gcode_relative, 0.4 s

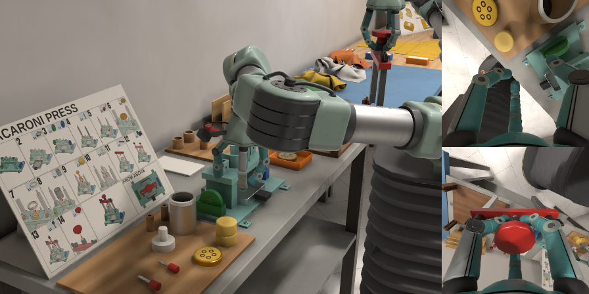R 275 -296 337, 0 0 -100, 24 97 0, 20, tips 0 -19 146, 16 8 145, -16 8 145. L 463 209 132, 2 -1 -100, 97 -24 2, 48, tips 0 65 147, 13 -8 147, -13 -8 146. Base. Camera 102 1189 620, 36 -86 -37, -92 -39 0

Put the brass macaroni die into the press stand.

T1 G91 G1 X-0.1 Y0.3 Z0.1 A0.0 B0.0 C0.0 S34.5
T2 G91 G1 X-1.9 Y82.4 Z-36.6 A0.3 B0.4 C4.1 S48.0
